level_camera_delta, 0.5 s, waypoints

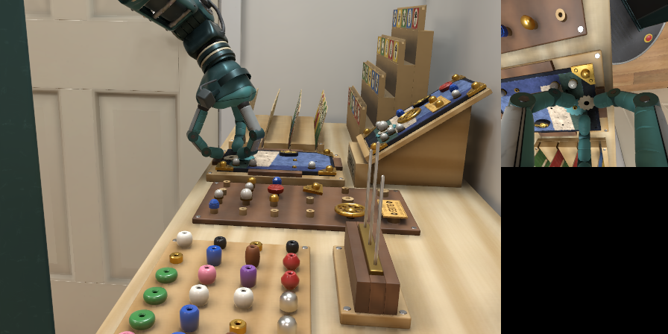R -26 231 887, 11 99 4, -69 5 72, 31, tips 0 -24 136, 21 12 136, -21 12 136. Base. Camera 248, 0 27 96, 100 -2 0

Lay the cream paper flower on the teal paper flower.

R496506500496501509499t500500500i499500500m500500500 B500500500
